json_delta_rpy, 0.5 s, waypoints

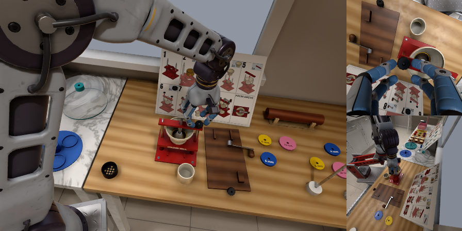R 533 -453 192, 0 0 -100, -1 100 0, 28, tips 19 -22 147, 18 22 147, -18 22 147, -18 -22 147. Base. Camera 126 -239 708, 63 -20 -75, -23 -97 7

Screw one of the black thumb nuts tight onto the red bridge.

{"arm": {"position": {"x": 0.3, "y": 2.8, "z": -1.8}, "rotation": {"roll": 0.1, "pitch": 0.1, "yaw": 7.4}, "grip": 0.20, "thumb": {"thumb_x": 0.0, "thumb_y": 2.0, "thumb_z": 0.0}, "index": {"index_x": 0.0, "index_y": -3.0, "index_z": 0.0}, "middle": {"middle_x": 0.0, "middle_y": -2.0, "middle_z": 0.0}, "ring": {"ring_x": 0.0, "ring_y": 2.0, "ring_z": 0.0}}, "base": {"forward": 0.0, "left": 0.1, "turn_left": 0.0}}
